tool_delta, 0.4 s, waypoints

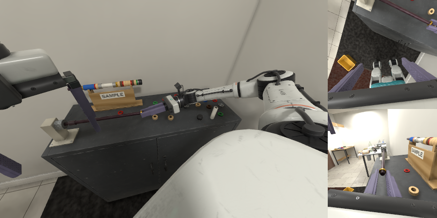R -100 373 405, -95 18 -27, -22 26 94, 23. L -214 205 129, 0 100 0, 72 0 70, 128. Head -44 40. Camera 454, 0 65 76, 100 0 0

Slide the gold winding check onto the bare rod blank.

R500500498500499500521 L500500500500500498500 E500500
